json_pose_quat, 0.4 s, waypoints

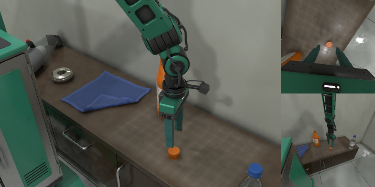R 647 455 87, 0 0 -100, 31 -95 0, 70. Camera 1115 -143 797, -58 57 -58, 73 68 -6
{"arm": {"position": [0.647, 0.455, 0.087], "rotation": [0.000, 0.987, 0.158, 0.000], "gripper": 0.070}}

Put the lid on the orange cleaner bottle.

{"arm": {"position": [0.651, 0.450, 0.019], "rotation": [0.000, 0.987, 0.158, -0.001], "gripper": 0.064}}
